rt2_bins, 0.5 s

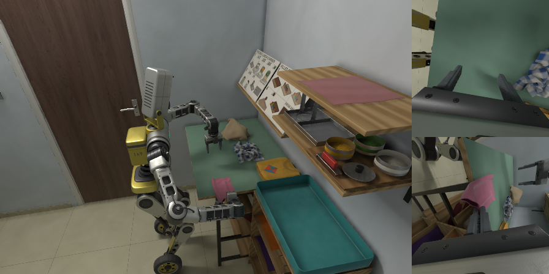R 394 -298 835, 1 87 -50, 1 50 87, 3. L 395 101 889, 0 0 -100, 99 17 0, 80. Base. Camera 158 -1208 1826, 12 84 -53, 98 -17 -5

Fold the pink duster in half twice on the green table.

0 128 147 148 71 128 128 243 129 134 128 128 128 107 69 128 128 128
